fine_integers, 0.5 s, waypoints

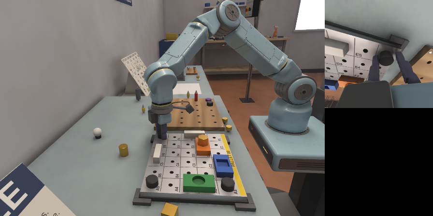R 568 252 23, 0 0 -100, 51 -86 0, 35. Base. Camera 489 820 359, 13 -92 -38, -99 -12 -5
56763,25212,2309,-30292,-8294,36,3524,0,0,0

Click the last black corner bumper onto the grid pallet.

55764,23672,6807,-30377,-8303,-2,3824,-2,-12,-1
